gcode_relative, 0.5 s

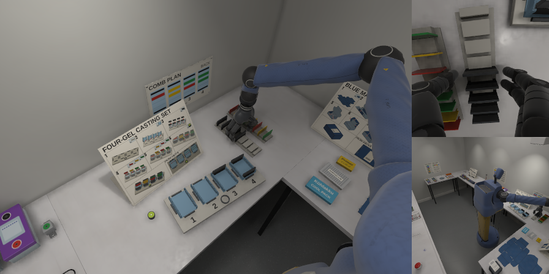R 768 -481 48, -1 0 -100, 3 100 0, 94, tips 0 -59 176, 15 57 178, -15 57 178. Base. Camera 196 169 1001, 51 -38 -77, -55 -83 5

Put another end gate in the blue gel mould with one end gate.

G91 G1 X0.2 Y0.6 Z0.1 A0.0 B0.0 C0.0 S74.3
M100 (thumb) 0.0 13.7 0.0
M100 (index) 0.0 -14.4 0.1
